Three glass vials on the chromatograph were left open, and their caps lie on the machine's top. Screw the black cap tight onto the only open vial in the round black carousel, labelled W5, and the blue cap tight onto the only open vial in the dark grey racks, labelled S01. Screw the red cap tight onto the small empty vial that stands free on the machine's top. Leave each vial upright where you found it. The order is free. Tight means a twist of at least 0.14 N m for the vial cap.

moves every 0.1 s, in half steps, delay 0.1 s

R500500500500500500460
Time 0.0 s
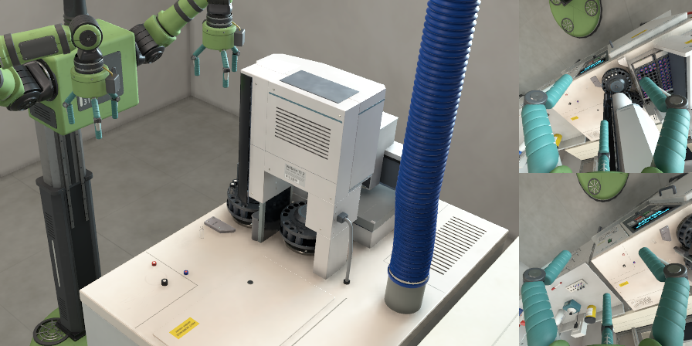C532 R411695606500600500565500576102e346652587 L480687662500600500565500576102e479643731

R505506497500502500460
R513516491500504500460
R530534481500510500460
R547550470500514500460
R564568460500520500473
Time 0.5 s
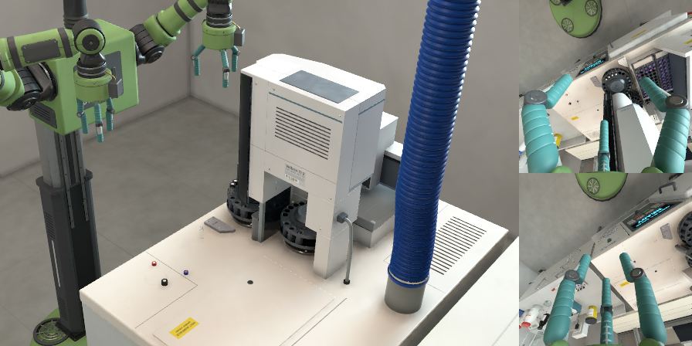C532 R414698604500600500568500574048e347653587 L480687662500600500565500576102e479643731

R577582450500524500500e559520487
R584592446500528500500e567522489
R587598443500530500500e574526490
R588600441498530499500e579532491
R588600441498530499500e582536494
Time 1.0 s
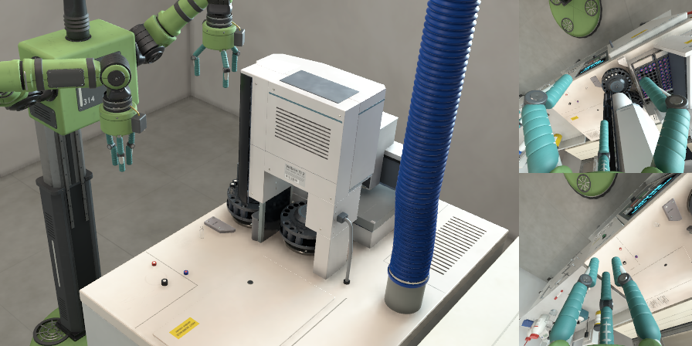C532 R429714594499600501579500561024e359657584 L480687662500600500565500576102e479643731

R589598442498528499500
R589598442498528499500
R591598441498528499500
R591600441498530499500
R591600441498530499500
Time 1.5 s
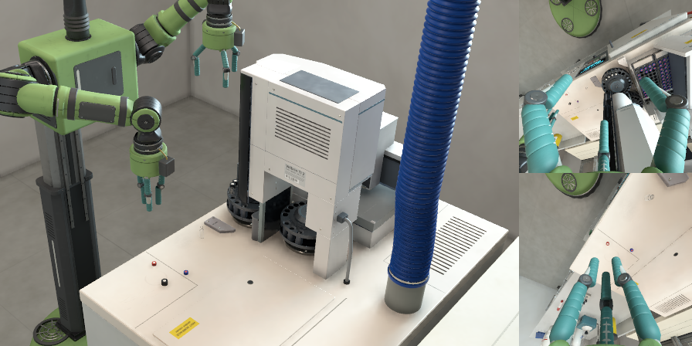C532 R446733583499600501590501545024e376665584 L480687662500600500565500576102e479643731

R589600442498530499500
R581602449498526499500
R568604458500522497500
R549596471498516496500
R528582482
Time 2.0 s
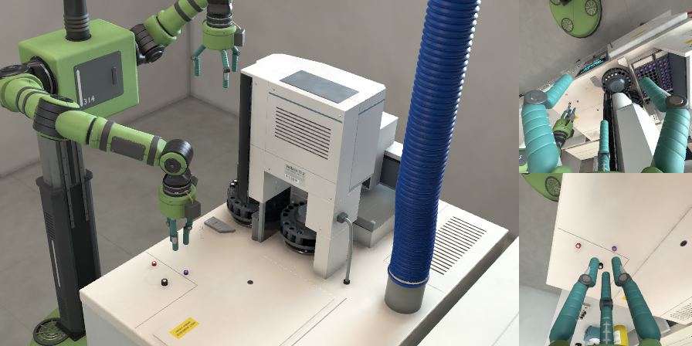C532 R462753573499600501596501528024e395681589 L480687662500600500565500576102e479643731

R513560491
R504540495498502499500
hold
R501510498
hold
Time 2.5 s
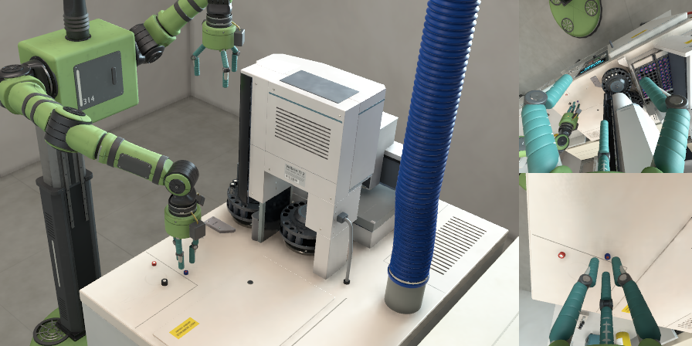C532 R465763571500600500597500525024e400689591 L480687662500600500565500576102e479643731

hold
R500500500
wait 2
R503506500
R504518498
R506530500
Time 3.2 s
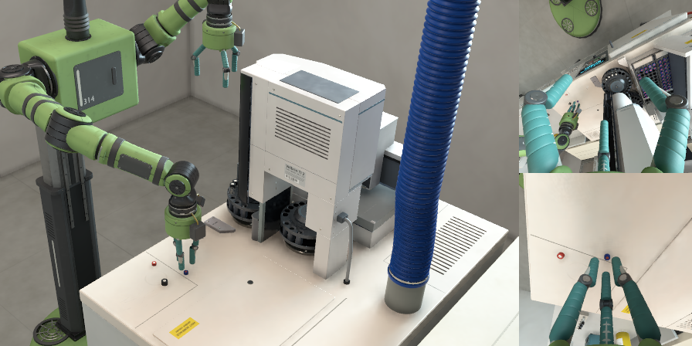C532 R465764571500600500597500524024e400690591 L480687662500600500565500576102e479643731

R504536498
R504532498
R503526500
hold
hold
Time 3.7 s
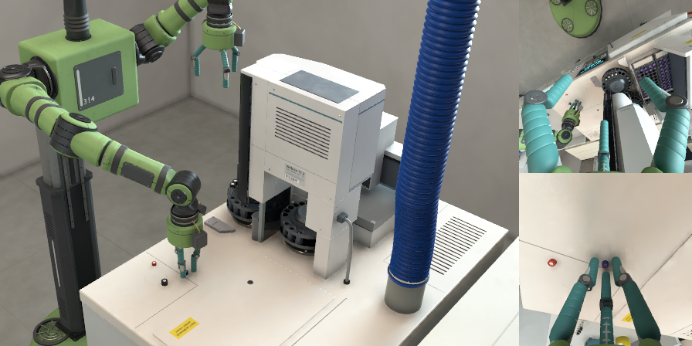C532 R466770571500600500597500525024e402694593 L480687662500600500565500576102e479643731

hold
hold
R500502500500500500476
hold
hold
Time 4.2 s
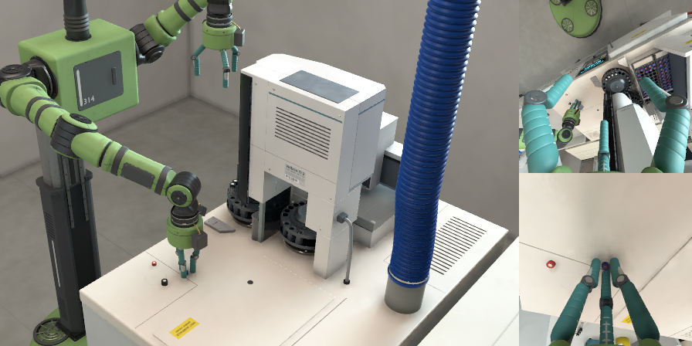C532 R466770571500600500597500525012e402694593 L480687662500600500565500576102e479643731

R500500500
R500496500
R500486500
R499470504
R494456516e485456490
R488450535
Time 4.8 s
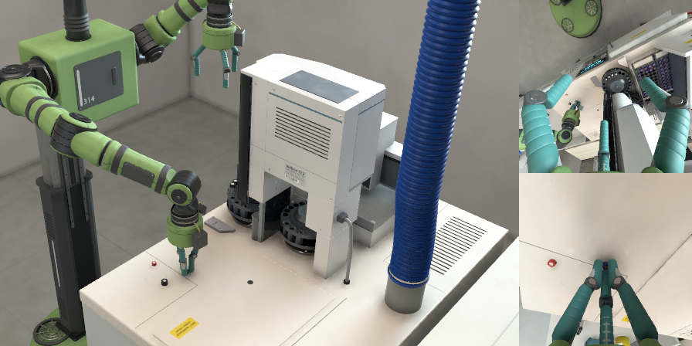C532 R466769571500600500597500525011e402693592 L480687662500600500565500576102e479643731

R482460561
R472474587
R465488605
R463498613502500501500
R468516602
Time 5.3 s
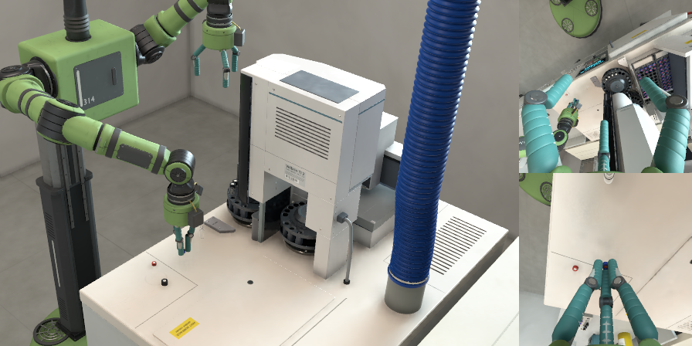C532 R462762583500600499597500524011e396683589 L480687662500600500565500576102e479643731

R473532583
R483544554
R491546529
R495538512
R499526504
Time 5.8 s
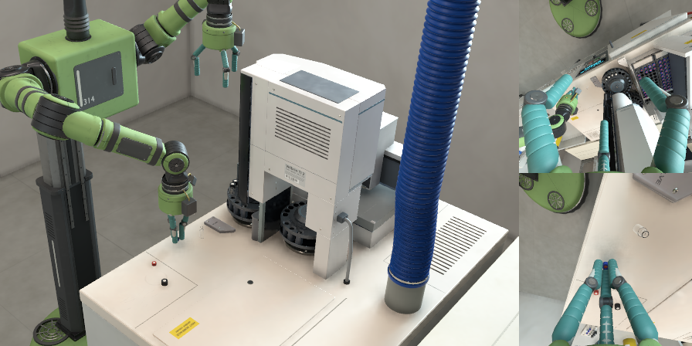C532 R457767598500600500597500524011e395681589 L480687662500600500565500576102e479643731

hold
hold
hold
hold
R500500500500500500517 L500500500500500500460
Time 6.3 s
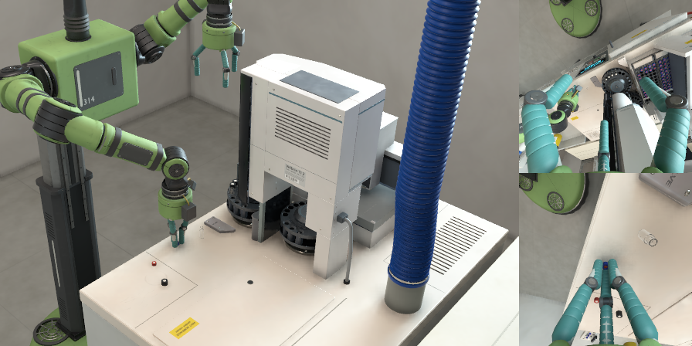C532 R457771598500600500597500525011e395683589 L480687662500600500565500576102e479643731

L500500500500500500460
L500500500500500500460
L500500500500500500460
L500500500500500500464
hold
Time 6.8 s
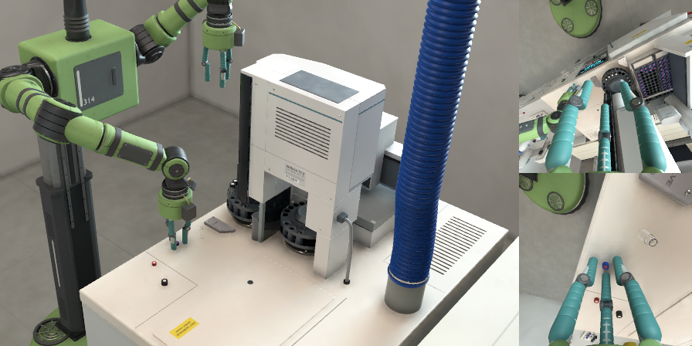C532 R457771598500600500597500525028e395683589 L480687662500600500565500576036e479643731

hold
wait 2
R500492500
R500476500
R499452502
R495428503
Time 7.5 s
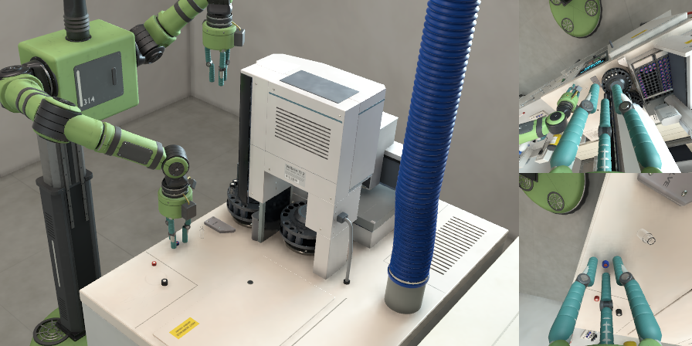C532 R457769598500600500597500525028e395682589 L480687662500600500565500576024e479643731

R483408517e473440498
R467392532503500500500e460426497
R459390557513500498500
R458398585530500496500
R470412611549500492500
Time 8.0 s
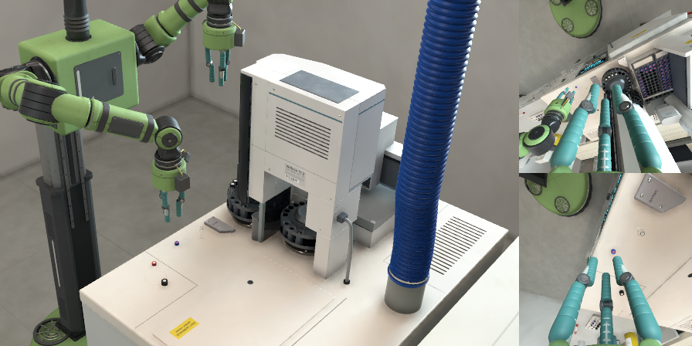C532 R453750604501600503597498524028e389671588 L480687662500600500565500576024e479643731

R483426630567500489500
R493434639578500486500
R496438642587500485500
R497438641591500483500e467570468 L504504498500496500500
R497438635591500483500 L507510501500492500500
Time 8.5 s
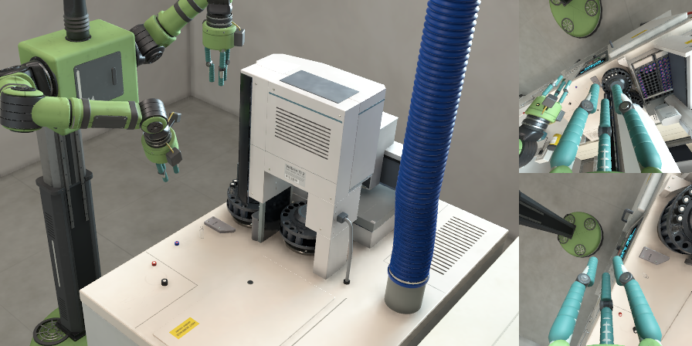C532 R450736629509588547596480520028e379673583 L480687662500600500565500576024e479643731

R495438622591500483500 L514522502500482500500
R494440611589500482500 L523536504500474500500
R494448590582502484500 L530548505500464500500
R494458571571502488500 L537558506500456500500
R495468551556502490500 L540562506500452500500
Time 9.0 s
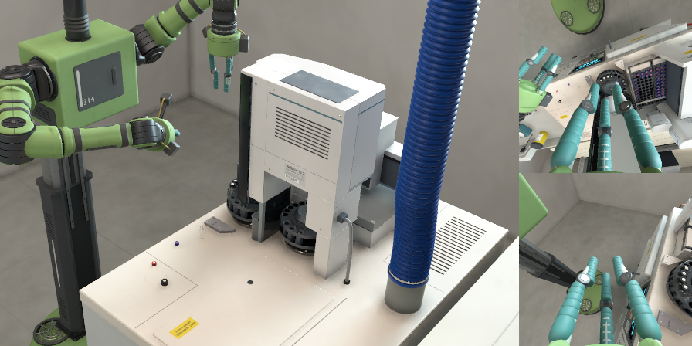C532 R448724653517542589592461501028e373694577 L485694663500600500550500586024e481645732

R496478536543500493500 L542564507500450500500e513514506
R495480530538500493500 L542566507500450500500
R494480529541500493500 L542566507500450500500
R489476531550500491500 L542566507500448500500e523534504
R487472531560500489500e487596518 L543566505500448500500e526538504
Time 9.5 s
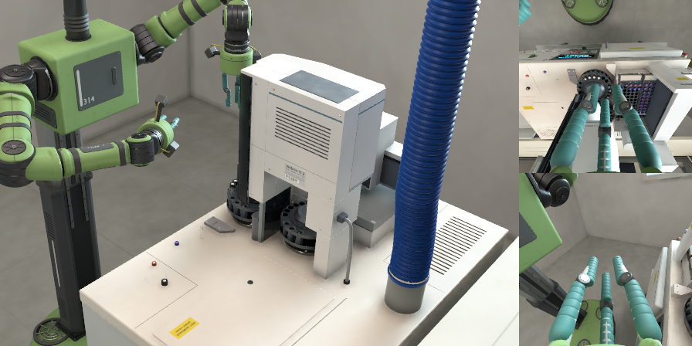C532 R447719660518517597590458490028e372704578 L492705664500600500522500598024e483648733

R485472527563500488500e486600525 L543566505500448500500
R485474521560500489500e486594528 L543566505500450500500e524540502
R485478514552500492500 L543566508500450500500e524540502
R488482508543500493500 L542566507500450500500e523540501
R487484502543500493500 L542564507500448500500e521540500
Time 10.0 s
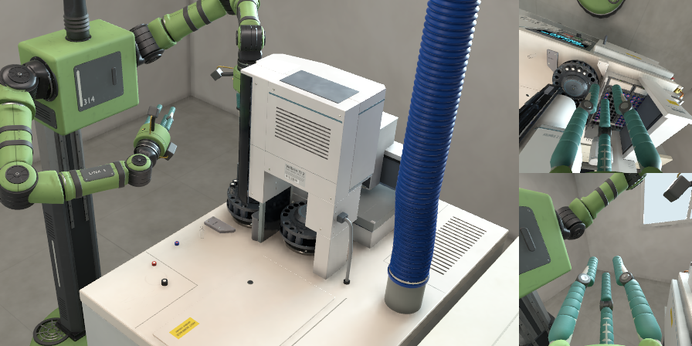C532 R444714664518478596587459474028e370722582 L500718665499600500487500599024e488656733

R484484500550502491500 L543566505501448498500e521544500
R480484493560502489500 L544566504501450498500
R476484488564500487500 L544566501500452500500
R479486485560500489500 L550564491498458499500
R482488484550500491500 L557564480500468500500
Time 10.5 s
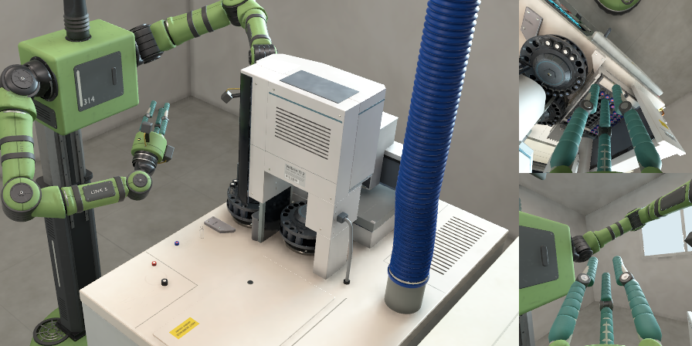C532 R441711663515444581584465460028e367737590 L509731665499600500454499589024e492664733

R485490484541500493500 L556558469500480500500
R484492481538500493500 L549550465500490500500
R480494475545500491500 L535538472
R475494465557500489500e492552559 L519526484
R467492456570500486500e491558572 L507514495
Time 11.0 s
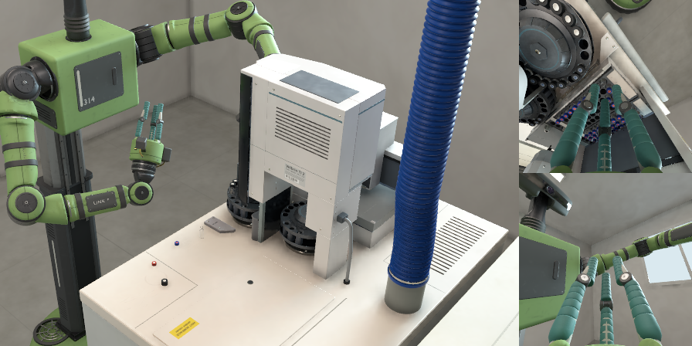C532 R437709659512421560583474450028e365748600 L519742660499600500444499583024e494670725

R464492447578500486500e492558580
R463496445578500486500
R466498444571500488500 L500502500
R474500454557500489500
R480500465542500491500
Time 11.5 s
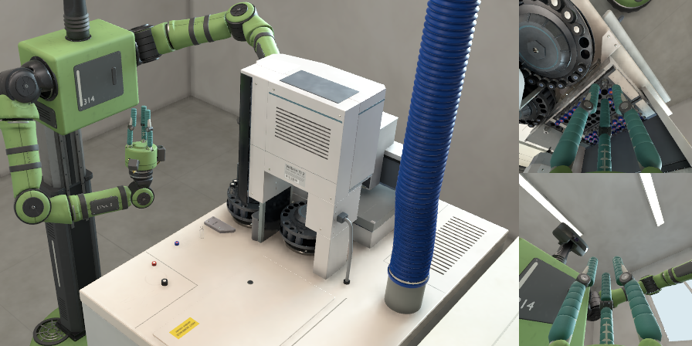C532 R430708649503401515581494442028e364759614 L519743660500600500444500583024e495671723

R487500478526500494500
hold
hold
hold
hold
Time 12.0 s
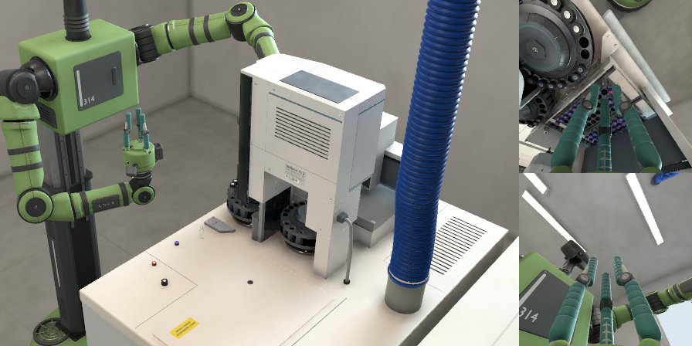C532 R428708646500400500581500441028e363762621 L519743660500600500444500583024e495671724

L501512498
L501522498
L504534498
L504536498
L503530500
L500522500
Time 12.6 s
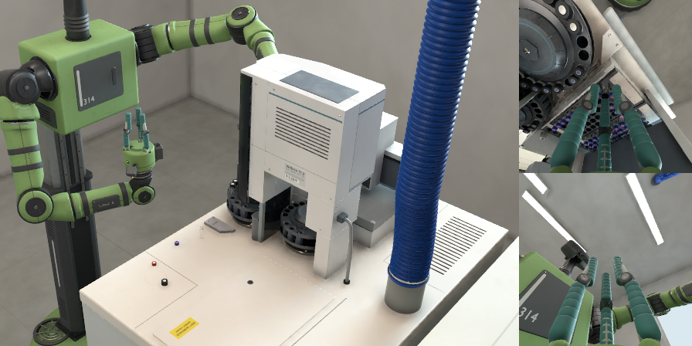C532 R428708646500400500581500441028e363762621 L520748659500600500444500583024e495673723

hold
hold
hold
hold
L500500500500500500484
hold
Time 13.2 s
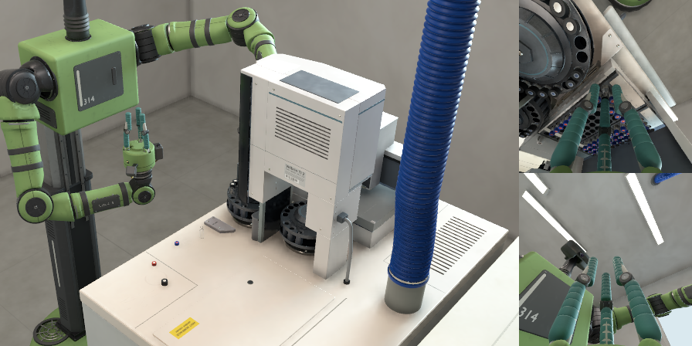C532 R428708646500400500581500441028e363762621 L520750659500600500444500583024e496675723

hold
hold
hold
hold
L500492500
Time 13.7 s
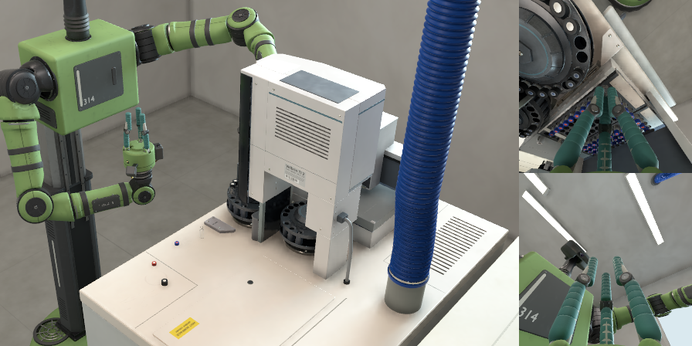C532 R428708646500400500581500441028e363762621 L520750659500600500444500583008e496675723

L500478500
L500458500
L500438500
L491426498
L476424495500504500500
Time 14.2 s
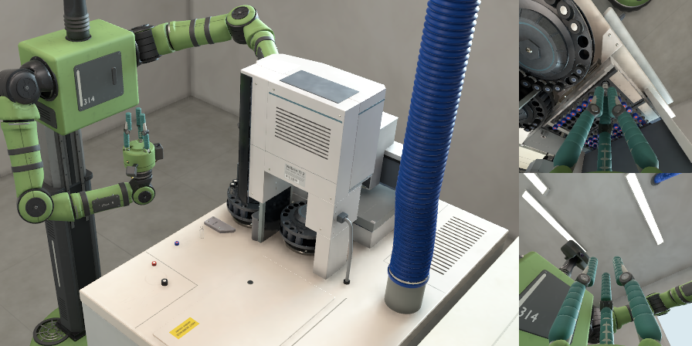C532 R428708646500400500581500441028e363762621 L520743660500600500444500583008e495672724

L450426491500508500500
L421428487501514498500
L398426483500516500500e479448509
L382426483500518500500
L375426482500520500500
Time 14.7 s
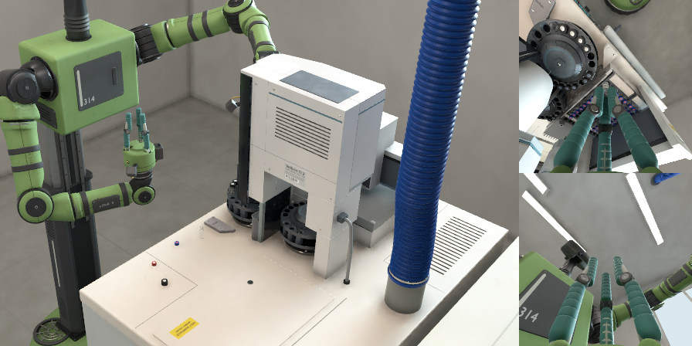C532 R428708646500400500581500441028e363762621 L509730658500600500449500586008e493665725

L375426482502520501500
L375426482502520501500
L375426482502520501500
L375426482500520500500e466446476
L374424481500522500500e461446472
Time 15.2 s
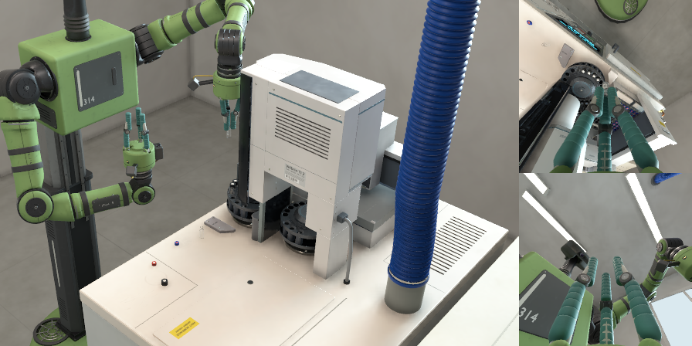C532 R428708646500400500581500441028e363763621 L485715654500600500461500592008e488655724

L374424481500522500500e457446468
L374426481502522501500e455450464
L375426482502520501500e450450462
L374428481500520503500e446452459
L374432481500518503500
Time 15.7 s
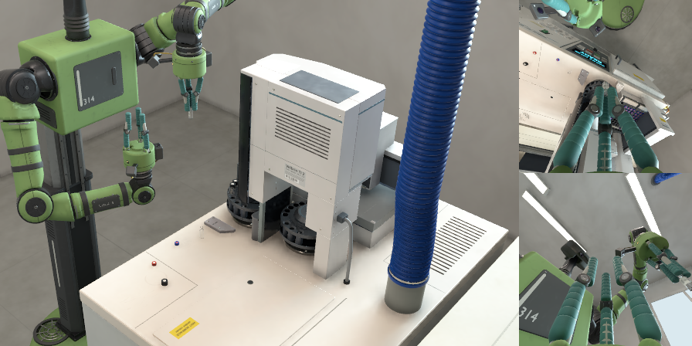C532 R428708646500400500581500441028e363762621 L460700650501600500474500597008e479645718

L369442480499514502500
L375458482500510500500
L390476484
L414500486
L444528491
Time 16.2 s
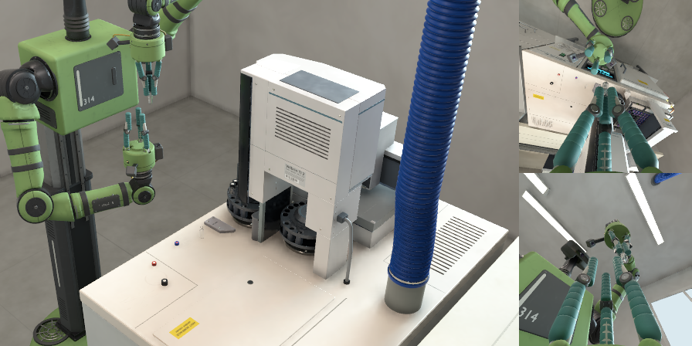C532 R428708646500400500581500441028e363762621 L436690647501600500483500599008e467637709

L470548495
L489558498
L497550500e507508492
L500536500e505504497
L500522500e503502500
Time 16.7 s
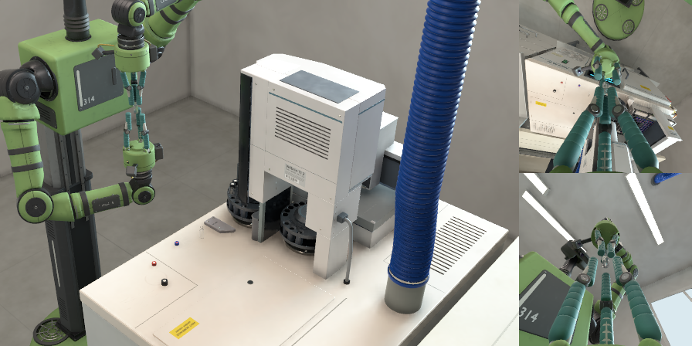C532 R428708646500400500581500441028e363762621 L428697646501600500484500599008e465637705

Le502502501
hold
hold
L500500500
hold
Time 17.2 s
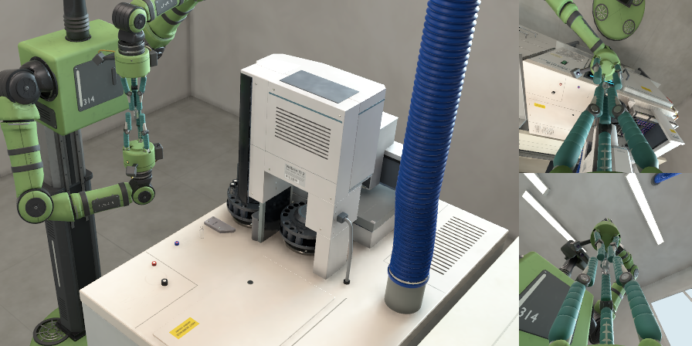C532 R428708646500400500581500441028e363763621 L428700646500600500484500599008e466637704

hold
hold
hold
hold
hold
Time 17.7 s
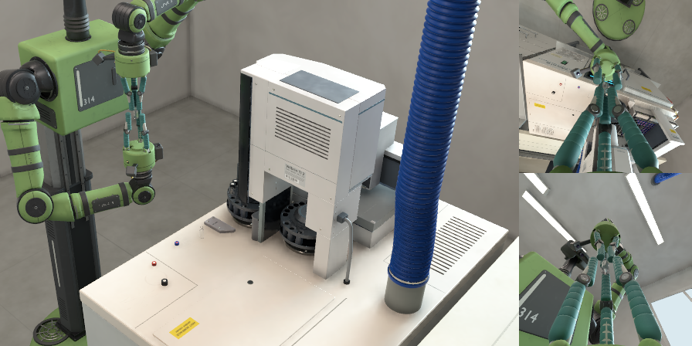C532 R428708646500400500581500441028e363763621 L428700646500600500484500599008e466637704

hold
hold
hold
hold
R500500500500500500472
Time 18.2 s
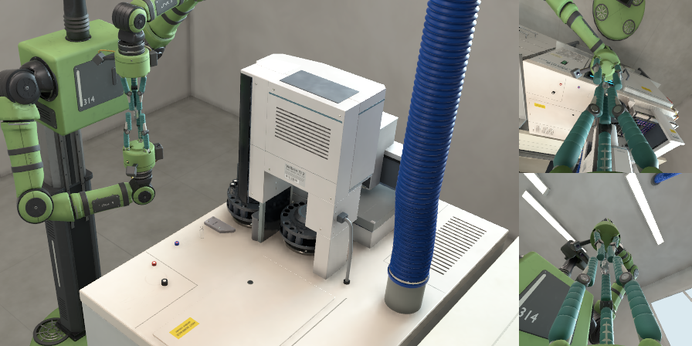C532 R428708646500400500581500441028e363763621 L428700646500600500484500599008e466637704

hold
hold
hold
hold
hold
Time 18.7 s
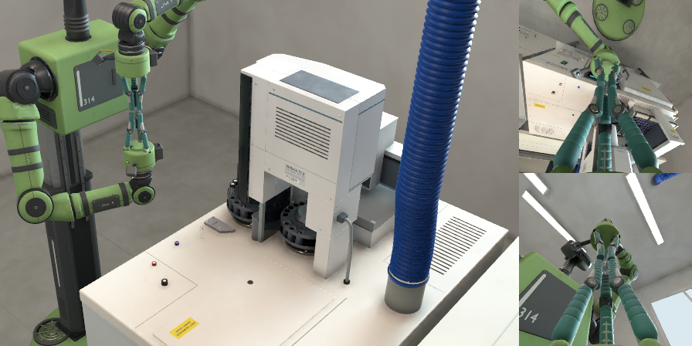C532 R428708646500400500581500441010e363763621 L428700646500600500484500599008e466637704

hold
hold
hold
hold
L500500500500500500515
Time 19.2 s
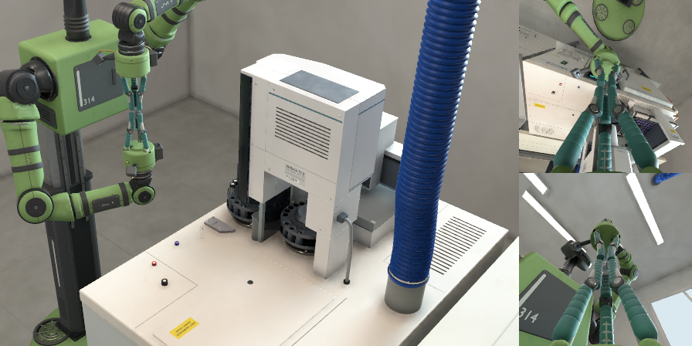C532 R428708646500400500581500441010e363763621 L428700646500600500484500599008e466637704

hold
hold
hold
L500496500
L501482498
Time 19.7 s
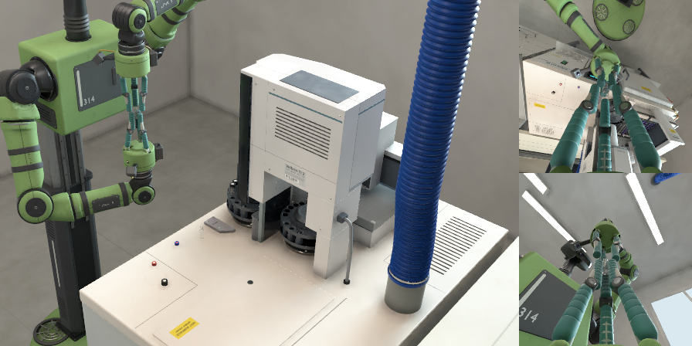C532 R428708646500400500581500441010e363763621 L428700646500600500484500599023e466637704

L504468493500502500500
L514464478500504500500
L527472457500508500500
R500500500500492500500 L542498430500512500500
R501500498502486501500 L553528411500518500500
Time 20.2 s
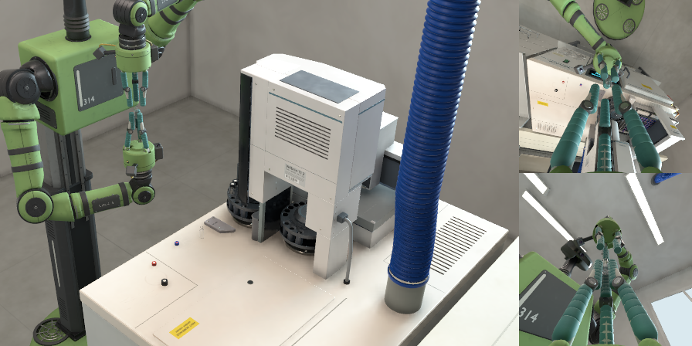C532 R428708646500400500581500441010e363763621 L430695643500600500485500599023e465637703

R501500498500480500500 L558566405500520500500e509552431
R501500498500480500500 L557594409500522500500e513560430
R501500498500484500500 L552614415500522500500e514568432
L548624423500522500500e514574435
L546630426498522499500e510580437
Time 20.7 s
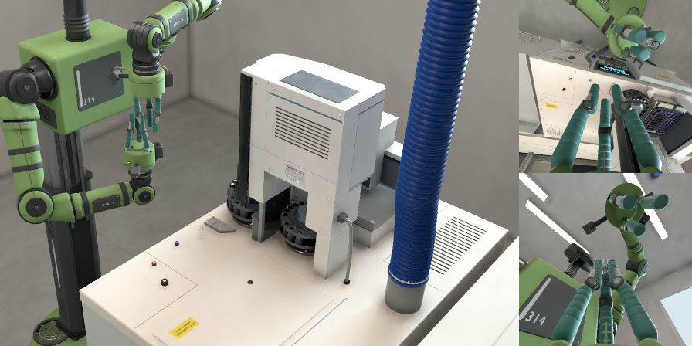C532 R428708646500400500587500451010e364762620 L440707626500600501498499600023e467647690

L546630426497522500500e507586437
L546630426497524500500e501590438
L546630426497524500500
L546632426498522499500
L543632429498522499500
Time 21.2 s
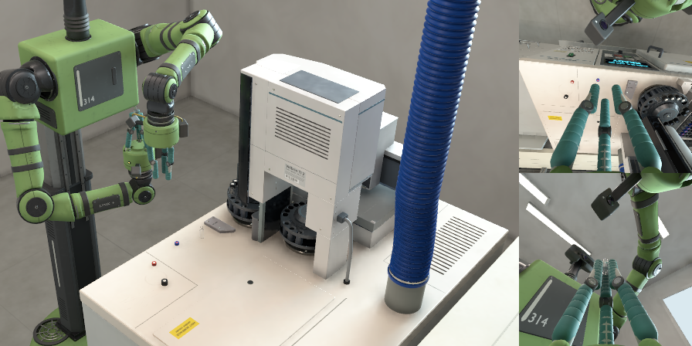C532 R428708646500400500588500452010e364762619 L449732611499600501514499599023e468664678

L538630435498520499500
L532626448498516499500
L522610466
L511588481498506499500e479560479
R499500502 L505560491e486536488
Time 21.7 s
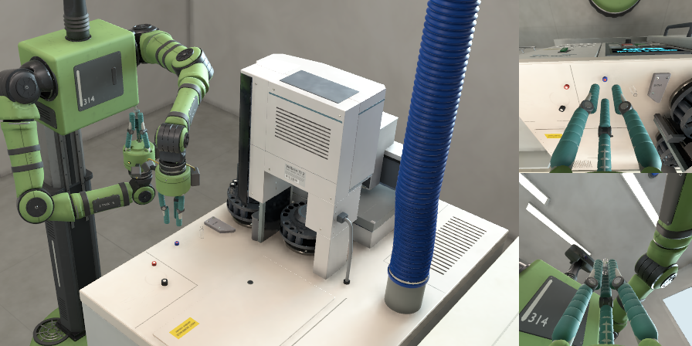C532 R428708646500400500588500452010e364762619 L456756599499600501526499597023e462685667

L501536496
L501518498
hold
hold
hold
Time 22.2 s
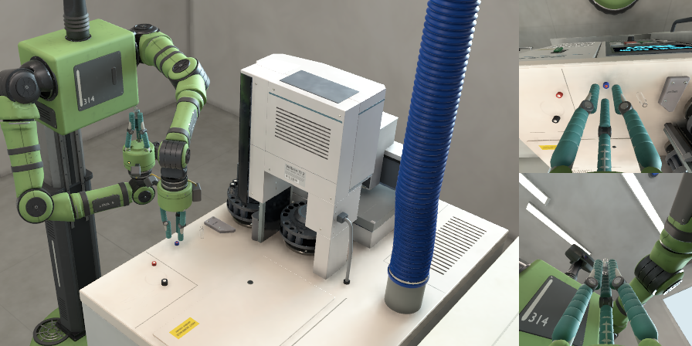C532 R428708646500400500588500452010e364762619 L457765598500600500527500596023e461690666

hold
hold
L500502500
L502510501
L502520501
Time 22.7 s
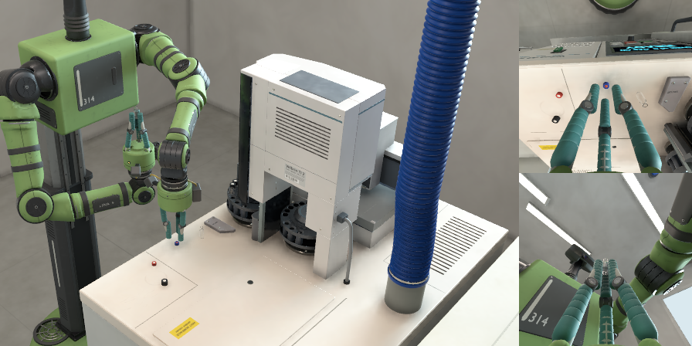C532 R428708646500400500588500452010e364762619 L457765598500600500527500596023e461690666

L502528501
L502532501
L500526500
L500518500
hold
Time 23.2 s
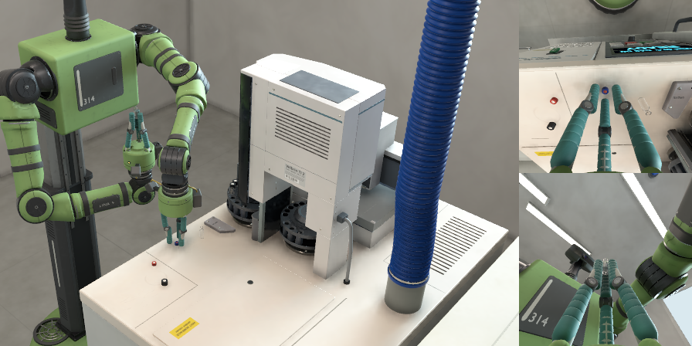C532 R428708646500400500588500452010e364762619 L457769598500600500527500596023e460693665

hold
L500502500
hold
hold
hold
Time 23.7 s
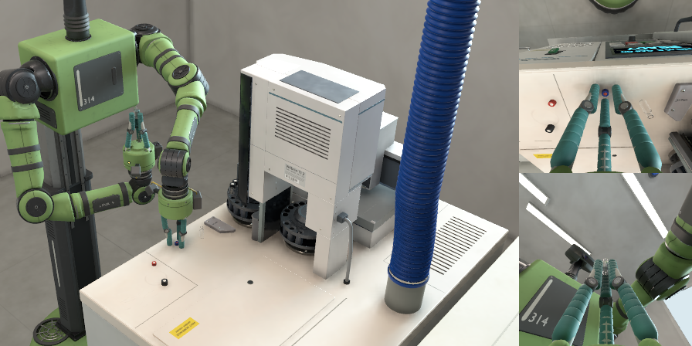C532 R428708646500400500588500452010e364762619 L457771598500600500527500596023e460694665

hold
hold
L500500500500500500477
hold
hold
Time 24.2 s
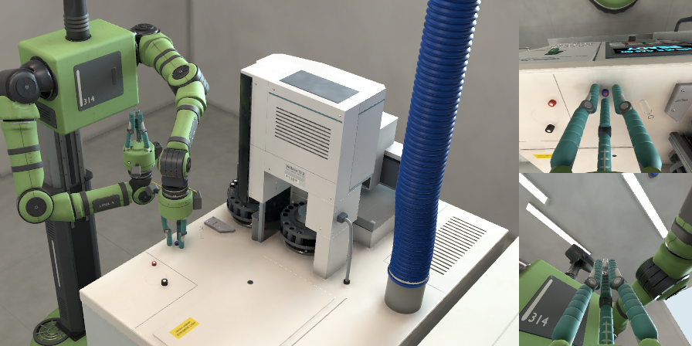C532 R428708646500400500588500452010e364762619 L457771598500600500527500596022e460694665

hold
L500498500
L500486500500498500500
L499468502500494500500
L497440503500490500500
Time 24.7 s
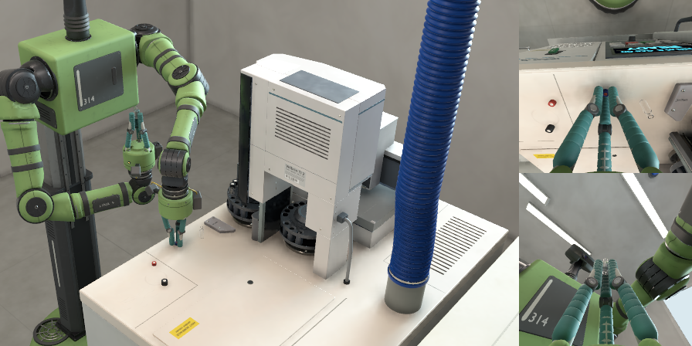C532 R428708646500400500588500452010e364762619 L457770598500600500527500596011e460694665

L495414509500484500500e514436512
L489390519500480500500e522416524
L480378533500478500500e527402536
L469372548500476500500e529398543
L465374559502476501500e525396551
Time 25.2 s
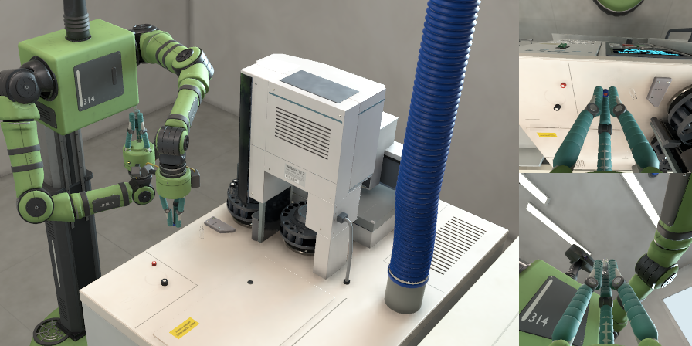C532 R428708646500400500588500452010e364762619 L456754600500600500517500599011e464681669

L462374565502474501500
L460376568502474501500
L458376567502474501500
L458378567502476501500e500412558
L458378567502476501500
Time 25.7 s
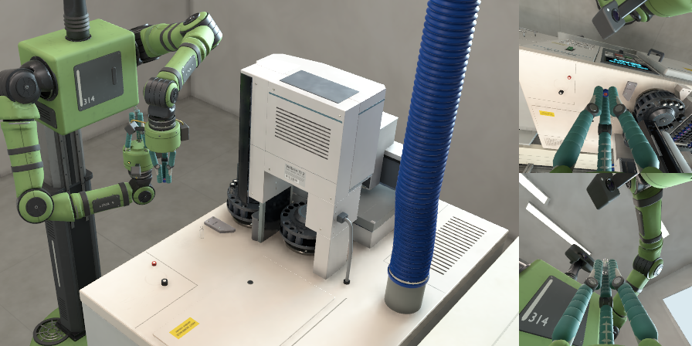C532 R428708646500400500588500452010e364762619 L449729613500600499500501600011e468662679

L457378568502476501500
L457378568502474501500
L455380570502474501500
L453388576502474501500e476432564
L448402585501474498500
